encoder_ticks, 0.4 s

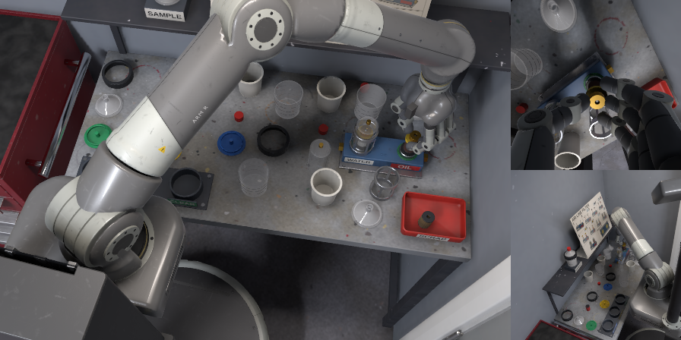R joints 28 58 -35 72 11 69 41, 507 -513 128, -4 -5 -100, -56 -83 7, 20, tips 0 -21 175, 30 14 176, 0 23 178, -30 14 177. Torso joints 856. Base. Camera -183 -330 1199, 43 12 -90, 24 -97 -1
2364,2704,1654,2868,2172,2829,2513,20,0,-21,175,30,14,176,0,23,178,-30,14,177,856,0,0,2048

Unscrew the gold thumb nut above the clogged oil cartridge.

2450,2645,1808,2914,2076,2737,2015,5,0,-14,173,30,13,176,0,11,176,-30,13,177,856,0,0,2048
